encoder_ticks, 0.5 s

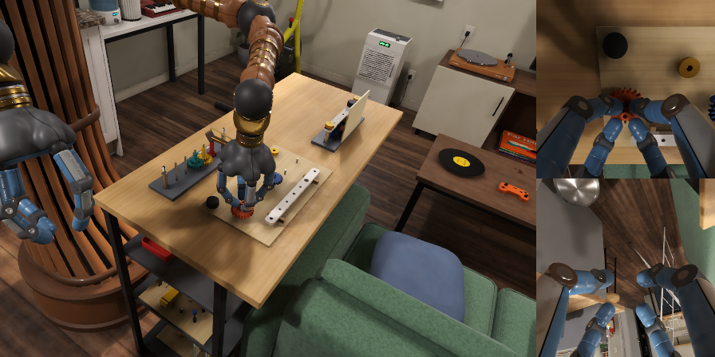R joints 80 76 -73 136 58 -99 34, 612 -436 248, 54 -19 -82, 84 23 49, 49, tips 0 -35 179, 34 0 179, 0 34 179, -34 0 179. L joints 14 84 -92 80 84 -87 18, 729 -58 67, 0 0 -100, -66 76 0, 20, tips 0 20 179, 19 0 179, 0 -19 179, -19 0 180. Torso joints 329. Camera 1039 -658 703, -30 71 -64, 88 47 11
2957,2908,1217,3591,2704,920,2435,49,0,-35,179,34,0,179,0,34,179,-34,0,179,2203,3006,998,2958,3009,1063,2248,20,0,20,179,19,0,179,0,-19,179,-19,0,180,329

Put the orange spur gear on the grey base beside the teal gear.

2956,2908,1217,3591,2704,920,2434,49,0,-35,179,34,0,179,0,34,179,-34,0,179,2203,3005,997,2959,3007,1065,2249,0,0,14,178,11,0,177,0,-12,177,-11,0,177,329
